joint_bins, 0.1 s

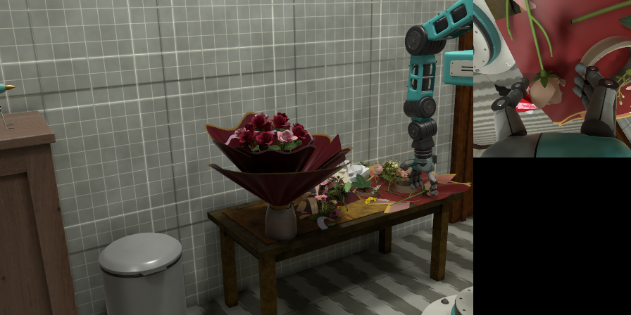R joints 6 106 80 7 -8 3, 386 -76 34, 1 -12 -99, 99 -14 3, 67, tips 0 -43 122, 19 39 123, 0 40 123, -19 40 123. Camera -714 1235 604, 86 -43 -25, -46 -89 -6

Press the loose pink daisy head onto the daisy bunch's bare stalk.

128 125 132 128 126 129 162 128 128 128 128 128 128 128 128 128 128 128 128
